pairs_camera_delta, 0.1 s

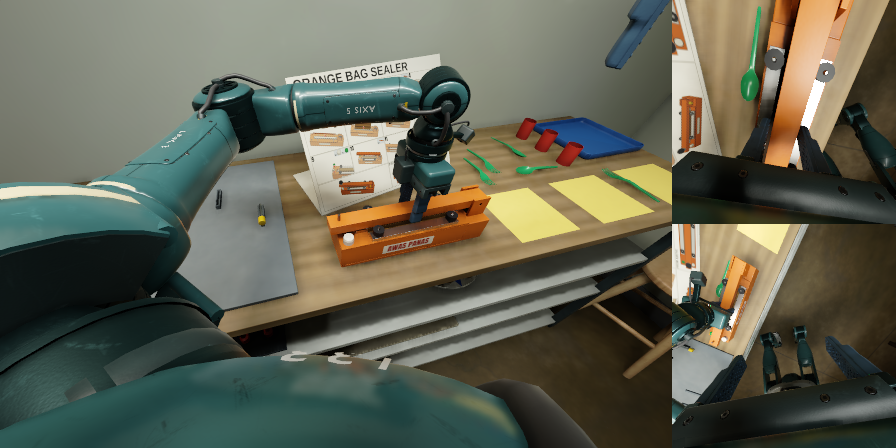R 270 -110 171, 0 70 72, 82 41 -39, 110. L 146 -31 500, 0 69 72, 26 70 -67, 39. Base. Head 34 46. Camera 430, 0 -70 -72

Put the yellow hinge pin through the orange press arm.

R: position x=+0 y=+0 z=+0 | L: position x=+0 y=-15 z=-16 rotation rx=+0.0 ry=-0.2 rz=-0.2
